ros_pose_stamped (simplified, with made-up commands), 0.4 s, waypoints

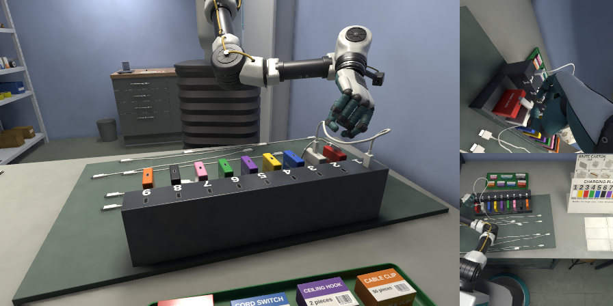R 317 -648 154, -49 -19 -85, 36 -93 0, 9, tips 17 30 106, 18 64 108, 6 44 74, -10 40 66, -22 39 59. Base. Camera 162 -1218 347, -12 91 -39, 99 12 -2
pose: {position: {x: 0.3175, y: -0.6484, z: 0.1540}, orientation: {x: 0.945, y: 0.177, z: -0.269, w: 0.050}}
gripper: {position: 0.0090}
thumb: {thumb_x: 0.0173, thumb_y: 0.0300, thumb_z: 0.1061}
index: {index_x: 0.0177, index_y: 0.0644, index_z: 0.1075}
middle: {middle_x: 0.0065, middle_y: 0.0435, middle_z: 0.0737}
ring: {ring_x: -0.0100, ring_y: 0.0402, ring_z: 0.0660}
little: {little_x: -0.0215, little_y: 0.0393, little_z: 0.0592}
base: {forward: 0.0000, left: 0.0000, turn_left: 0.000}

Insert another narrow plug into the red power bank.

pose: {position: {x: 0.3436, y: -0.6353, z: 0.1535}, orientation: {x: 0.941, y: 0.199, z: -0.267, w: 0.056}}
gripper: {position: 0.0092}
thumb: {thumb_x: 0.0177, thumb_y: 0.0301, thumb_z: 0.1070}
middle: {middle_x: 0.0065, middle_y: 0.0439, middle_z: 0.0730}
ring: {ring_x: -0.0101, ring_y: 0.0402, ring_z: 0.0656}
little: {little_x: -0.0213, little_y: 0.0397, little_z: 0.0585}
base: {forward: 0.0017, left: 0.0010, turn_left: -0.039}
